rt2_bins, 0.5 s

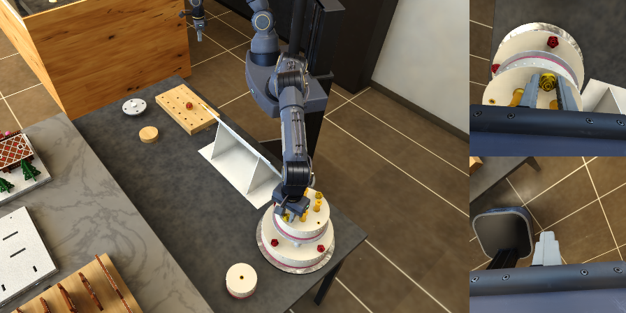R 353 -417 204, 0 0 -100, 0 -100 0, 0. L 252 782 224, 0 0 -100, 64 -77 0, 25. Base. Camera 567 1359 1235, -15 -65 -75, -97 22 0

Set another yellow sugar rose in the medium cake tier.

0 128 128 128 128 128 128 254 128 128 130 128 128 128 165 128 128 128
